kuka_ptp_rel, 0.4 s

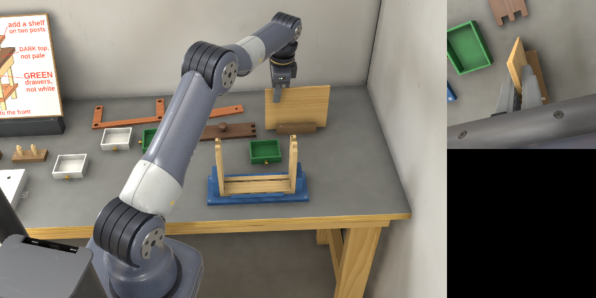R joints 19 62 36 4 85 56, 659 -186 130, -2 9 -100, 97 25 0, 5. Torso joints 476. Base. Camera -421 -369 984, 68 23 -69, 25 -97 -6

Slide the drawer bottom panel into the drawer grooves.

PTP_REL {A1 0.02, A2 -1.56, A3 -3.76, A4 -0.02, A5 5.30, A6 0.37}
GRIP(0.0)
